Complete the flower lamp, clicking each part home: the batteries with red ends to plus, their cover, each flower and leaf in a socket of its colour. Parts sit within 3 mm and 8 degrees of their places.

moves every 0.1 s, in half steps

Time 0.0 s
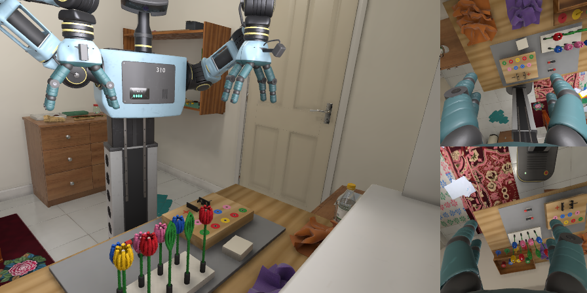C516 R423524402500600500581500558111t519434631i519566631m481566631r481434631e352464430 L520516424500600500419500442112t519566631i519434631m481434631r481566631e522474499

R501498503 L500500504
R499494502 L500494504
R499480504e503482499 L499480504e497484497
R499460504e503464499 L499460502e497466497
R500444504e504446500 L499444504e497450497
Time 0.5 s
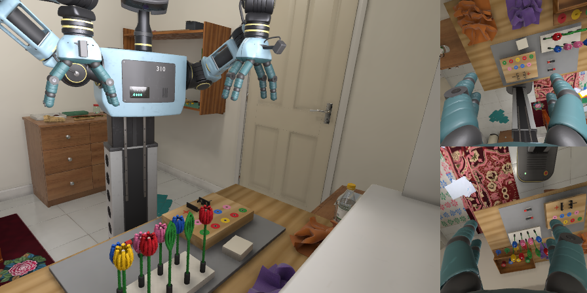C516 R423521402500600500581500558111t519434631i519566631m481566631r481434631e352461430 L520513423500600500419500442112t519566631i519434631m481434631r481566631e522472499

R500436504e504442500 L500436504e497446497
R501438503e504442500 L500438504e497446497
R501450503e503446497 L501450503e501450498
R501470503e504460495 Le503464499
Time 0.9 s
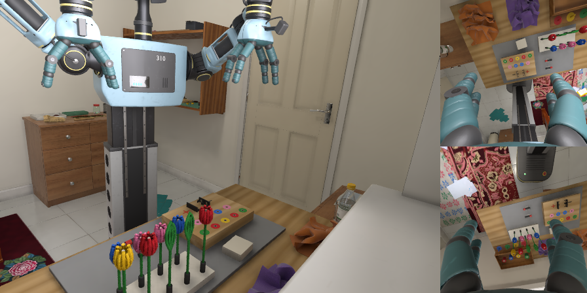C516 R423511402500600500581500558111t519434631i519566631m481566631r481434631e352452431 L520503424500600500419500442112t519566631i519434631m481434631r481566631e521462499

hold
hold
hold
L499496504
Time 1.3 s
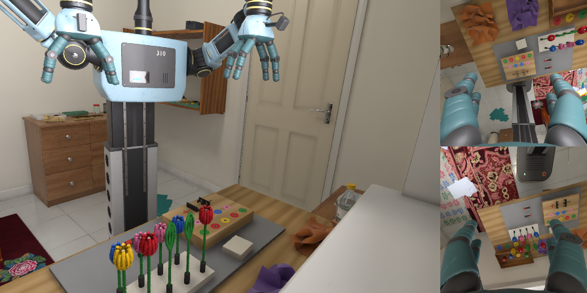C516 R424510402500600500581500558111t519434631i519566631m481566631r481434631e352449430 L520502423500600500419500442112t519566631i519434631m481434631r481566631e522460499

hold
hold
R499498504 B502499503
B511496511
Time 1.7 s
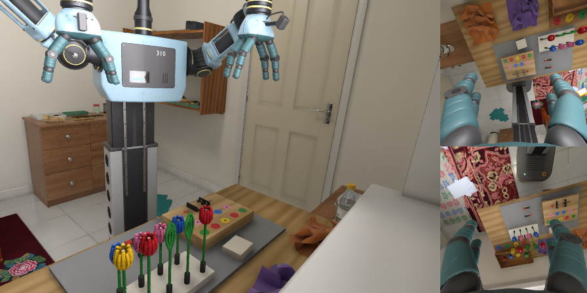C516 R424509402500600500581500559111t519434631i519566631m481566631r481434631e352449430 L520501424500600500419500442112t519566631i519434631m481434631r481566631e522460499

L501500503 B523492524
B535488537
B543486546
B547484549
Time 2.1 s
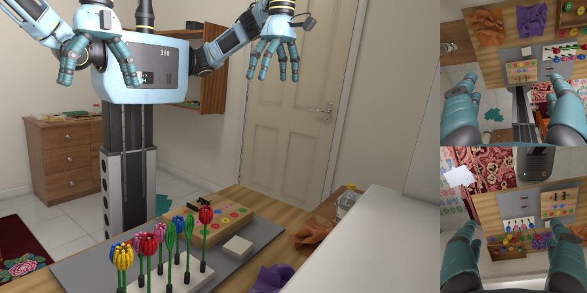C516 R442510387500600500574500567111t519434631i519566631m481566631r481434631e366449410 L535502420500600500426500433112t519566631i519434631m481434631r481566631e527460496

B545485548
B540487543
B531490534
B520493521
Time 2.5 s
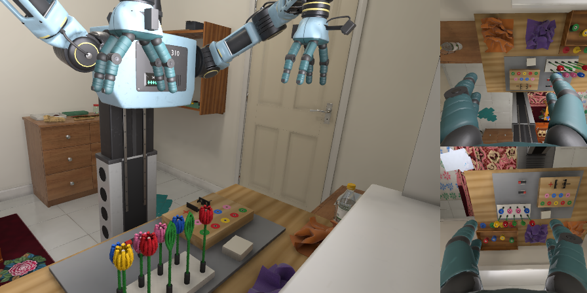C516 R464510375500600500566500575111t519434631i519566631m481566631r481434631e385449387 L552502418500600501434500425112t519566631i519434631m481434631r481566631e536459493

hold
hold
hold
hold
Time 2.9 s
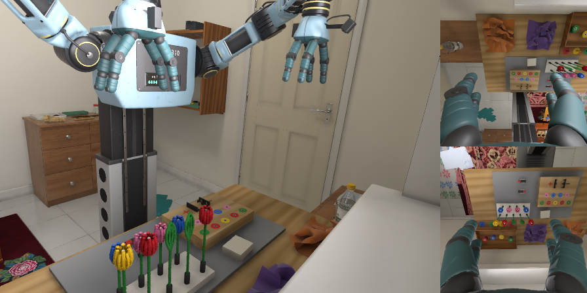C516 R463509375500600500565500576111t519434631i519566631m481566631r481434631e387450385 L551501419500600500435500424112t519566631i519434631m481434631r481566631e537459493

hold
hold
hold
hold
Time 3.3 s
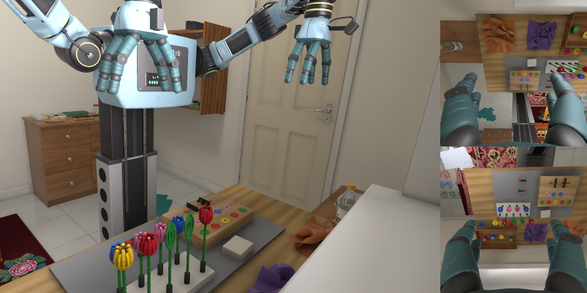C516 R464510374500600500565500576111t519434631i519566631m481566631r481434631e388449385 L553502418500600501435500424112t519566631i519434631m481434631r481566631e536460492

hold
hold
hold
hold
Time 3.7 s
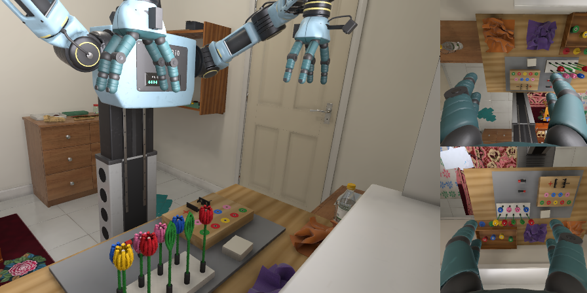C516 R464509375500600500565500576111t519434631i519566631m481566631r481434631e388449385 L552502418500600500435500424112t519566631i519434631m481434631r481566631e537460492

Rt500508500i500492500m500492500r500508500 L503504517
Rt500512500i500488500m500488500r500512500 L505506535
Rt500511500i500489500m500489500r500511500 L513512565
Rt500511499i500490499m500490499r500510499 L517518590
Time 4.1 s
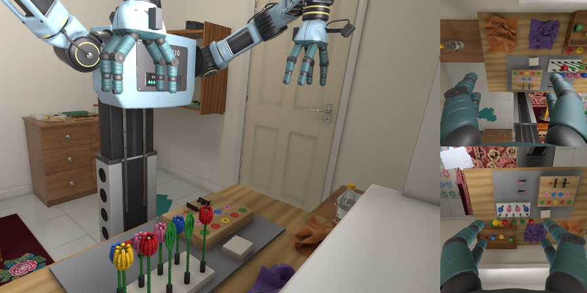C516 R464510374500600500565500576092t519446631i519555632m481555632r481445632e388449385 L553503424500600500435500424112t519566631i519434631m481434631r481566631e539459497

Rt500511500i500489500m500489500r500511500 L523522607
Rt500511500i500489500m500489500r500511500 L523526614
Rt500512500i500488500m500488500r500512500 L524526615
Rt500512500i500489500m500489500r500511500 L524526615e519516609
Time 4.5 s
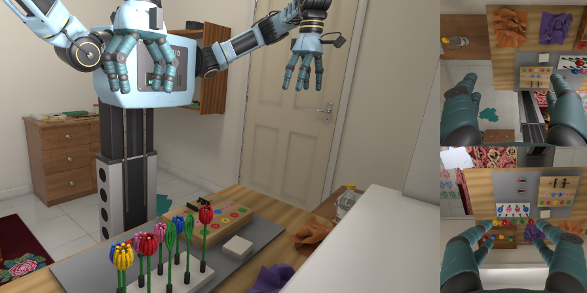C516 R464509375500600500565500576065t519461631i519542631m481542631r481458631e388449385 L558507442500600500435500424112t519566631i519434631m481434631r481566631e545461515

Rt500512500i500489500m500489500r500511500 L524526615
Rt500512500i500488500m500488500r500512500 L523526617
Rt500512500i500488500m500488500r500512500 L522528615
Rt500505500i500488500m500488500r500512500 L522526615
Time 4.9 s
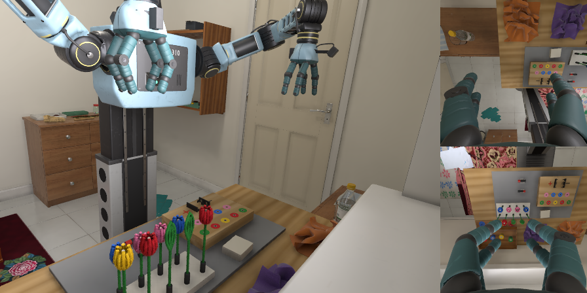C516 R464509375500600500565500576037t519475631i519529632m481529632r481471632e388449385 L562512460500600500435500424112t519566631i519434631m481434631r481566631e547465533

Rt500505500i500494500m500494500r500506500 L522526611
Ri500494500m500494500r500506500 L521524603
Rt500507498i500491497m500491497r500509497 L517518580
Rt500501499i500498499m500498499r500502499 L510512556
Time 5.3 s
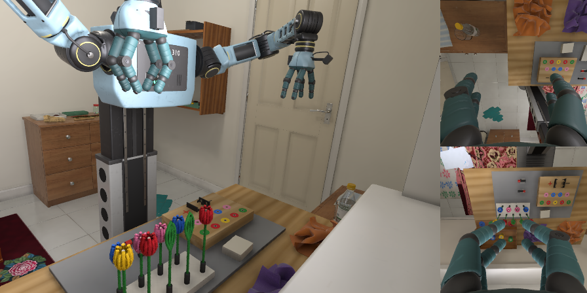C516 R464509375500600500565500576023t519481630i519520630m481520630r481480630e388449385 L565516476500600499435500424112t519566631i519434631m481434631r481566631e545472548

Rt500499500 L504506532
Rt500498501i500502501m500502501r500498501
hold
L499500502
hold
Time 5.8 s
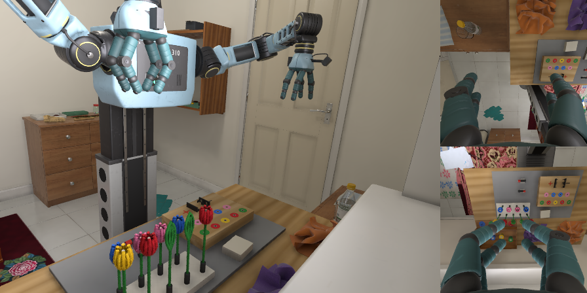C516 R464509375500600500565500576026t519479631i519521631m481521631r481479631e388449385 L566516479500600500435500424112t519566631i519434631m481434631r481566631e545474551

hold
hold
hold
R496498502 L496498502
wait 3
R496500502
L499498502
hold
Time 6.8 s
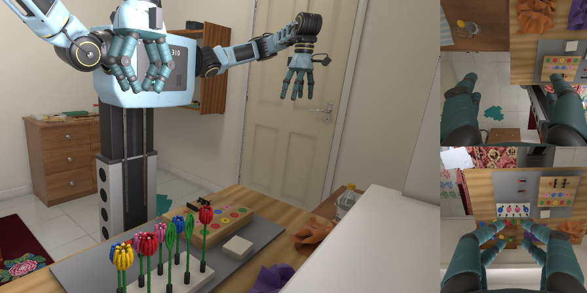C516 R464509375500600500565500576026t519479631i519521631m481521631r481479631e388449385 L566516479500600500435500424112t519566631i519434631m481434631r481566631e545474551

hold
R492500494
R482500485500502497500
R467502470498502496500e469512505
R453506459497504493500e455518508 Le498494499
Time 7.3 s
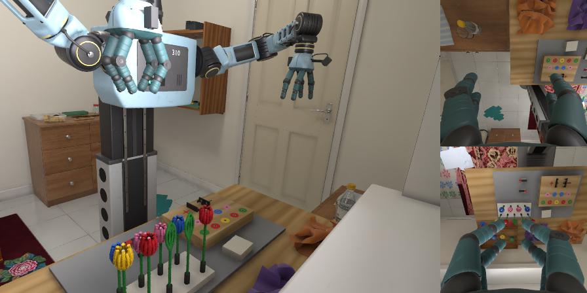C516 R462509373501600500566499575026t519479631i519521631m481521631r481479631e385451385 L566516479500600500435500424112t519566631i519434631m481434631r481566631e545474551

R440512450499502492500e444526510
R429520448501502491500e434540507
R424532449502498490500e428552505
R426548456506494487500e427566503
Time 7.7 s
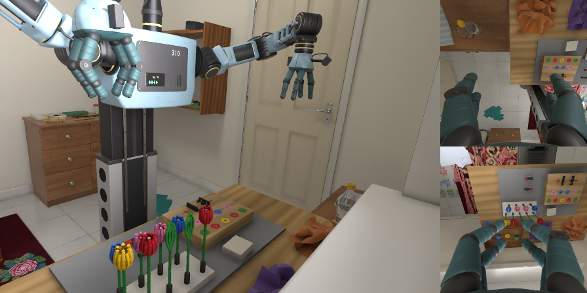C516 R452512364506600501566495575026t519479631i519521631m481521631r481479631e374457386 L566516479500600500435500424112t519566631i519434631m481434631r481566631e544474551

R434564468508486486500e432580499
R450578484510476485500e444594493
R472590505511466484500e455604488
R498598523511456484500e473608479
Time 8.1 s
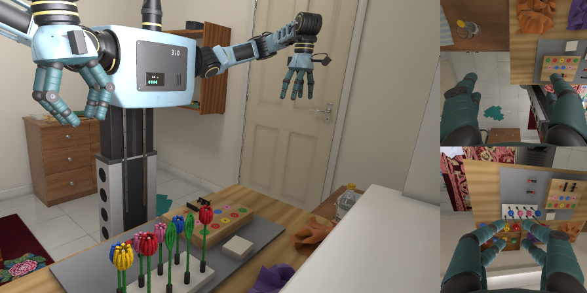C516 R443524360515598508557485581026t519479631i519521631m481521631r481479631e364471386 L565516479500600500435500424112t519566631i519434631m481434631r481566631e544474551

R526598543509444484500e497616466
R551594560506434485500e518608457
R569584575500424486500e543598449
R578574584496418488500e558582448
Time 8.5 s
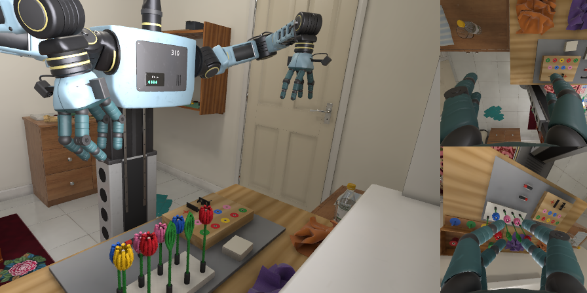C516 R449540368520596519524477594026t519479631i519521631m481521631r481479631e365489380 L565516479500600500435500424112t519566631i519434631m481434631r481566631e544474551

R578562587491414491500e573562448 Le498496499
R573552588486412492500e580538449
R563542581481412496500e585514452
R550536572476414500500e589494457
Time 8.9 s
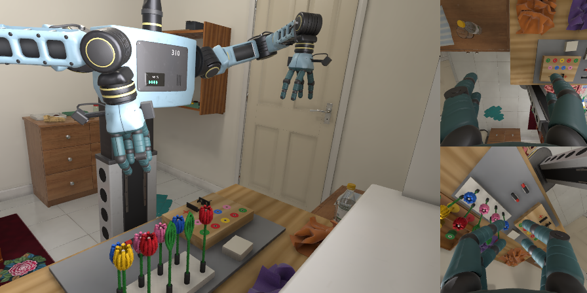C516 R462550382514597521476483595026t519479631i519521631m481521631r481479631e377497372 L566516479500600500435500424112t519566631i519434631m481434631r481566631e544473551

R534528556473422503500e580484466
R522524542472430505500e571476472
R512520528474440506500e561470482 Le501500498
R505516518477450508500e549466486
